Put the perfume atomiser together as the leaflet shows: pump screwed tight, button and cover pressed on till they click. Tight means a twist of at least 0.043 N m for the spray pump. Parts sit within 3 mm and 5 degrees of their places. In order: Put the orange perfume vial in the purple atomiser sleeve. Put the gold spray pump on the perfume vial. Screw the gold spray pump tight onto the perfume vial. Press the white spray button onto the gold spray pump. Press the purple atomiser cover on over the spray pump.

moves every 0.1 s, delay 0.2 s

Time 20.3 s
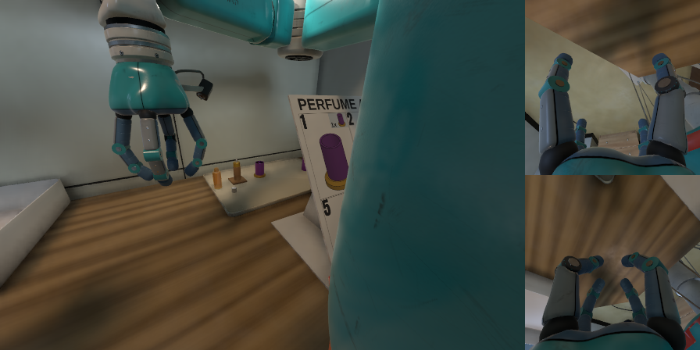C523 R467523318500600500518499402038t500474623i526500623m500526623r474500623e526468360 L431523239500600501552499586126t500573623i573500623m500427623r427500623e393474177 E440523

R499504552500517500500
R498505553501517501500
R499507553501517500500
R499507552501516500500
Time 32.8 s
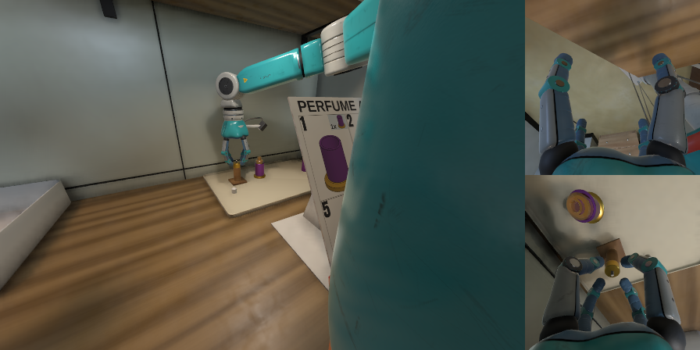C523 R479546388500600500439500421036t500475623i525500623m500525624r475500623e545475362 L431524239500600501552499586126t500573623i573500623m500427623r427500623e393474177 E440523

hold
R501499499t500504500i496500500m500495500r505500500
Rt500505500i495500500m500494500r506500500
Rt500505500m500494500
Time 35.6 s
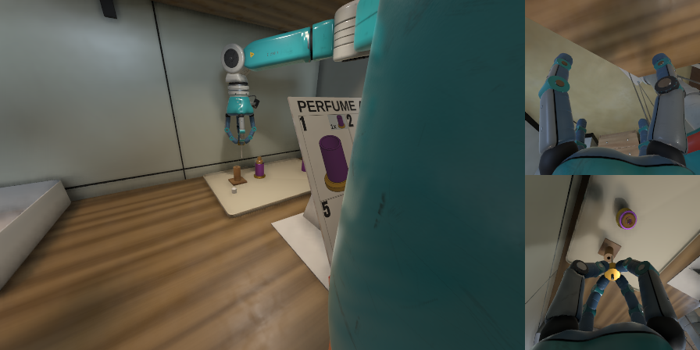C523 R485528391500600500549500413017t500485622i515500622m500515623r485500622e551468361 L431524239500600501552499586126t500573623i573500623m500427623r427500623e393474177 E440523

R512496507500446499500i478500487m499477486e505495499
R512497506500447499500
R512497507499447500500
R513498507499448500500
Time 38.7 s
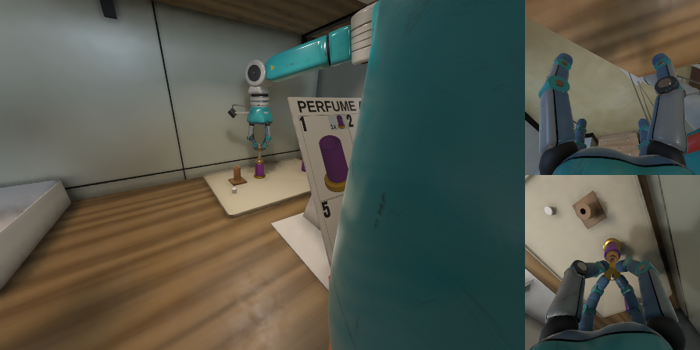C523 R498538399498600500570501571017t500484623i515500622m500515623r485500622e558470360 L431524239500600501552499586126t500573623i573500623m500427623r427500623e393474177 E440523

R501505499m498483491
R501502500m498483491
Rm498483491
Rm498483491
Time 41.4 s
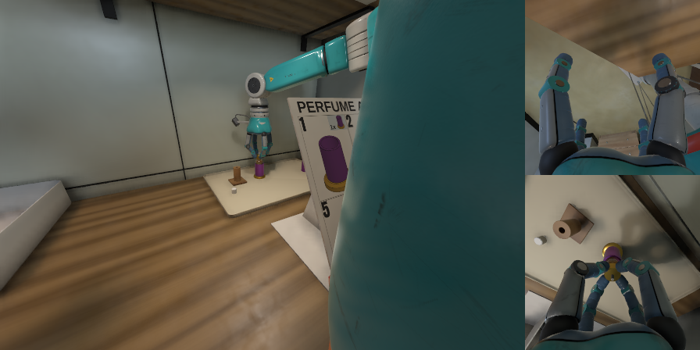C523 R498543399498600501599502513017t500485622i515500622m500515622r485500622e557472360 L431524239500600501552499586126t500573623i573500623m500427623r427500623e393474177 E440523

R501504499500555499500t499516491m497477486
R501504499500555500500t499516491m497477487
R501503499499556500500t499516491m497477487
R501503500499555500500t499516491m497477487
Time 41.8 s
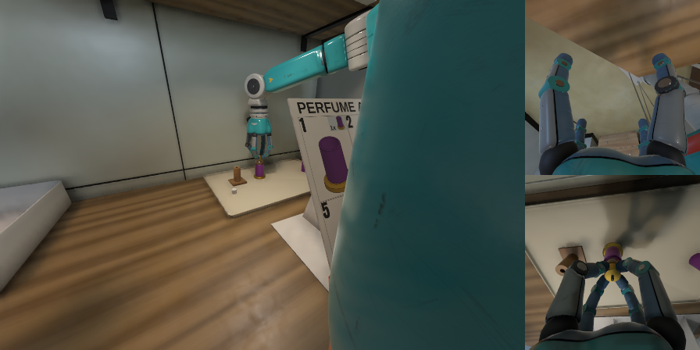C523 R497544399499600502583502445017t500485622i515500622m500515622r485500622e557471360 L431524239500600501552499586126t500573623i573500623m500427623r427500623e393474177 E440523

R501504500500555500500t499516491m497477486
R501503499500556500500t499516491m497477486
R501503499499556500500t499516491m497477487
R501503500499556500500t499516491m497477487
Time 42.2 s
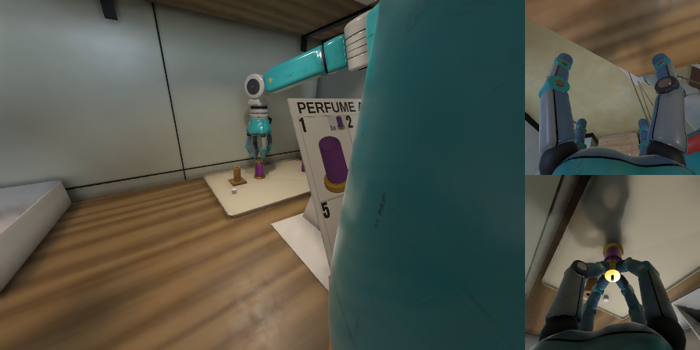C523 R498544399499600502516502401017t500485622i515500622m500515622r485500622e557471360 L431524239500600501552499586126t500573623i573500623m500427623r427500623e393474177 E440523

R501503500499556500500t499516491i479500488m497477487
R501503499499555500500t499516491m497477487e498499500
R501503499500555500500t499516491m497477487
R501503500500555500500t499516491m497477487
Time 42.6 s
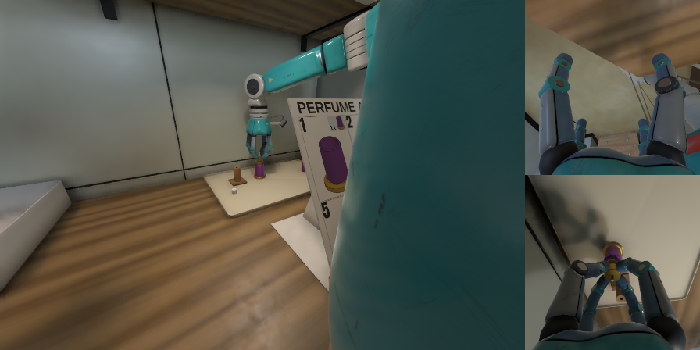C523 R498543399499600500431500427016t500485622i515500622m500515622r485500622e556471361 L431524239500600501552499586126t500573623i573500623m500427623r427500623e393474177 E440523

R501503500499556500500t499516491m497477487
R501503499499551500500t499516491m497477487
R501503499500542500500t499516491m497477487
R501503500500528500500t499516491m497477487
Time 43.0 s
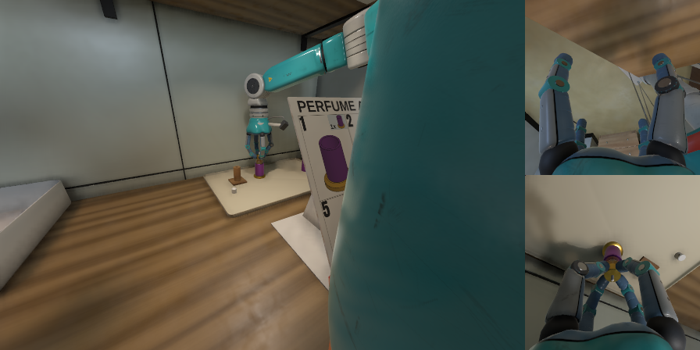C523 R498543399499600500400499495016t500485622i515500622m500515622r485500622e556470360 L431524239500600501552499586126t500573623i573500623m500427623r427500623e393474177 E440523

R501503500499513500500t499516491m497477487
Rt499516491m497477487
Rt499516491m497477487
Rt499516491m497477487
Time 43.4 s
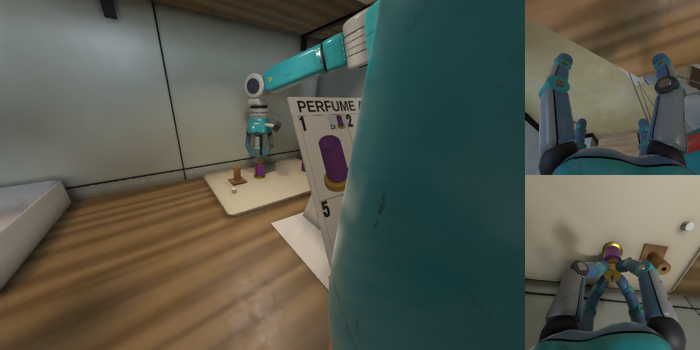C523 R498543399499600500401499513017t500485622i515500622m500515622r485500622e556470361 L431524239500600501552499586126t500573623i573500623m500427623r427500623e393474177 E440523

R501501500t500508496i489500495m498488494r512500494
R501497500t500501500i499500500m500499500r501500500
R501496500500493500500t500499500i501500500m500501500r499500500
R501497499500480500500t500498500i502500500m500502500r498500500
R501498499501465500500t500497499i503500499m500503499r497500499
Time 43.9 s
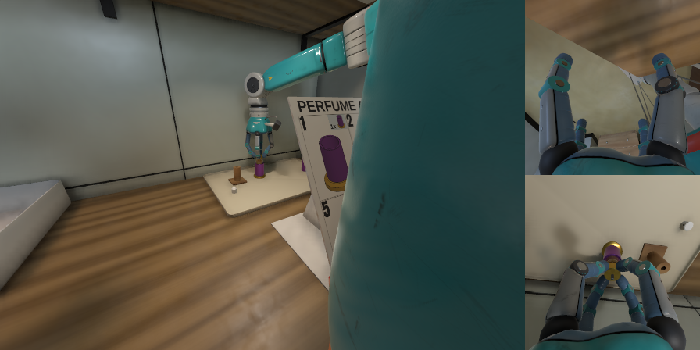C523 R498543399499600499400499509020t500483623i517500623m500517623r483500623e556470360 L431524239500600501552499586126t500573623i573500623m500427623r427500623e393474177 E440523

R500498500501453500500t500497499i503500499m500503499r497500499e499498500
R500498500500448500500
R500498499500446500500t500498501i502500501m500503501r498500501
R501499499500445500500t500498501i502500501r498500501
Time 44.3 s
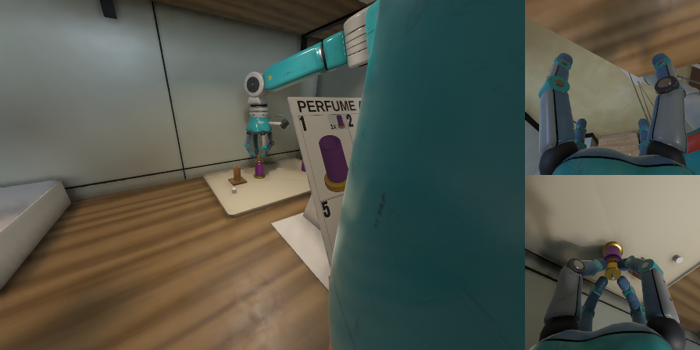C523 R498542399499600500420500440026t500480622i520500622m500520622r480500622e556470360 L431524239500600501552499586126t500573623i573500623m500427623r427500623e393474177 E440523

R501499500500445500500i502500501
R501499500500445500500
R501499499501445500500m500501500r499500500
R501499499501444500500
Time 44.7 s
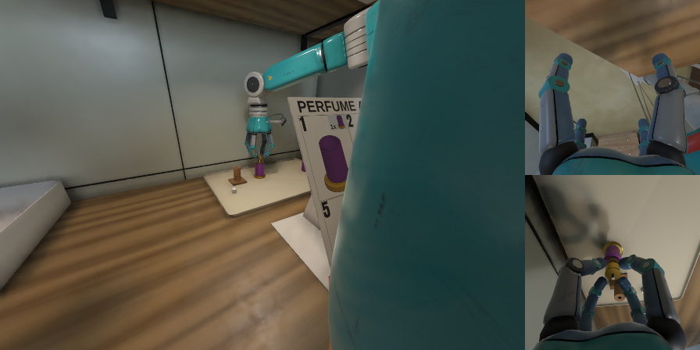C523 R498543399500600500479500402029t500478623i521500623m500521623r479500623e556471360 L431524239500600501552499586126t500573623i573500623m500427623r427500623e393474177 E440523

R500498499500445500500
R500499500500445500500
R501499500500445500500
R501498500500445500500e499497500
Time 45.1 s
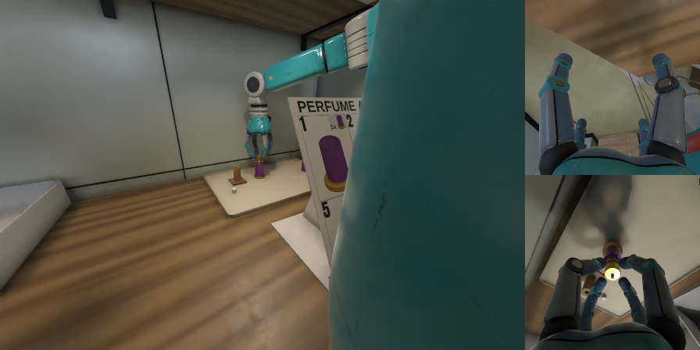C523 R498543399499600501558501419030t500478623i522500623m500522623r478500623e557471360 L431524239500600501552499586126t500573623i573500623m500427623r427500623e393474177 E440523

R501498500500444500500
R500498500500444500500
R501500499500445500500
R501499499500445500500
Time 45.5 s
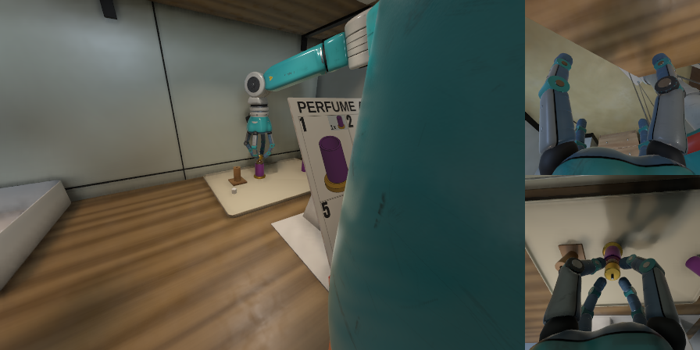C523 R498543399499600500600501498030t500478623i522500623m500522623r478500623e557471360 L431524239500600501552499586126t500573623i573500623m500427623r427500623e393474177 E440523

R501498499500445500500
R500499500500445500500
R500499500500445500500
R501499500500445500500
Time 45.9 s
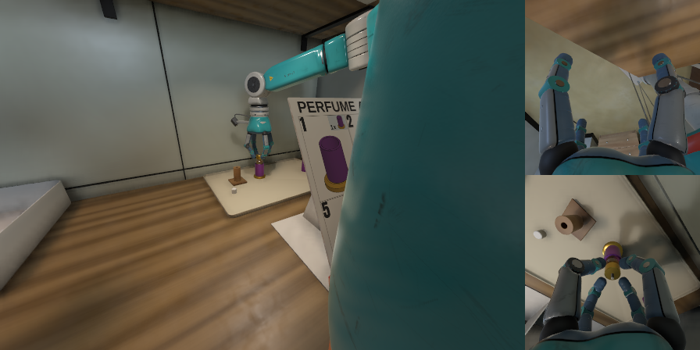C523 R498543399499600500570501571030t500478623i522500623m500522623r478500623e557472360 L431524239500600501552499586126t500573623i573500623m500427623r427500623e393474177 E440523

R501498499500444500500
R501499499500445500500t500505500i496500500m500495500r504500500
R501499500500445500500
R500499500501450500500t500505500i495500500m500495500r504500500
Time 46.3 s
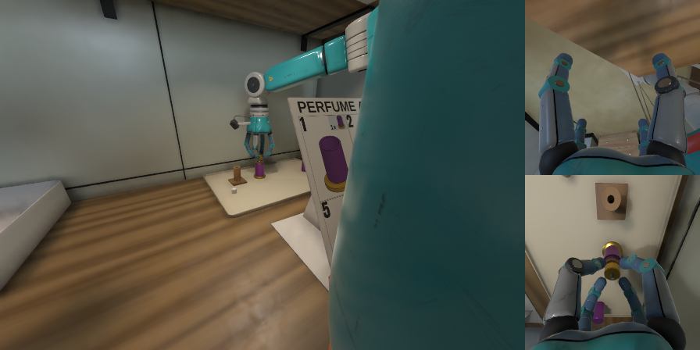C523 R498543399499600500505500600029t500479623i521500623m500522623r479500623e557473360 L431524239500600501552499586126t500573623i573500623m500427623r427500623e393474177 E440523

R500498500501458500500t500505500i495500500m500495500r504500500
R501498499500472500500t500505500i495500500m500495500r504500500
R501498500500487500500t500500499i495500500m500499500r505500500
Rt500506497i492500497m500491496r507500497
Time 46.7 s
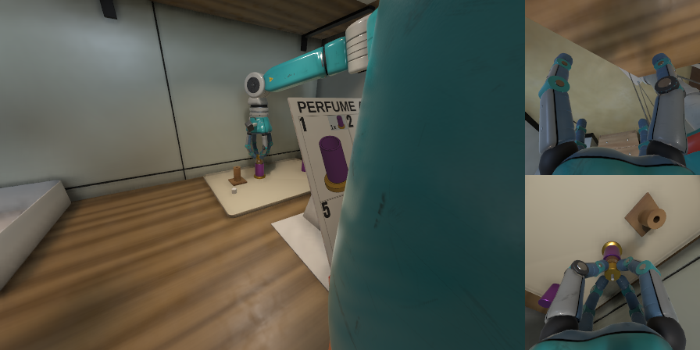C523 R498543399499600500447499585020t500484624i517500624m500517624r482500623e557473360 L431524239500600501552499586126t500573623i573500623m500427623r427500623e393474177 E440523

Rt500516491i479500487m500477486r520500488
Rt500524485i469500476m500467476r531500477
R501501499500504500500t500525483i467500474m500466474r532500475
R501504499500512500500
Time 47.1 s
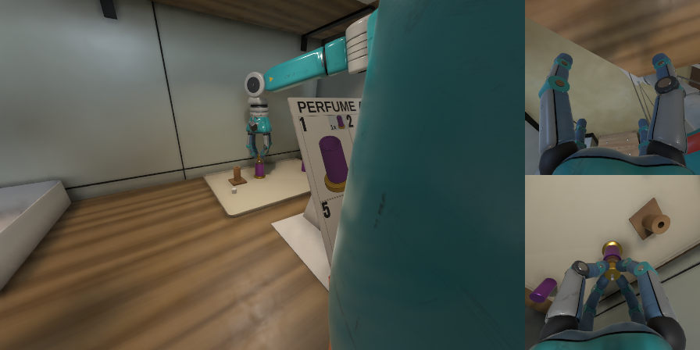C523 R498543399499600500445499584016t500486623i514500623m500515623r485500622e557473360 L431524239500600501552499586126t500573623i573500623m500427623r427500623e393474177 E440523

R500505499500525500500t500524484i468500475r531500477
R501505500499542500500e497499500
R501505500499553500500
R501504499500557500500
